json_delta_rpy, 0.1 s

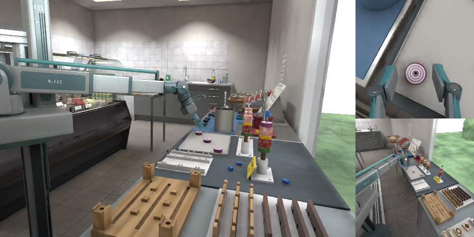R 275 832 878, 25 44 -86, 87 -50 0, 49. Base. Camera 1110 -117 1167, -71 67 -20, 68 73 3

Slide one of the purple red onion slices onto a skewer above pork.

{"arm": {"position": {"x": 0.0, "y": 0.1, "z": -7.2}, "grip": 0.53}}
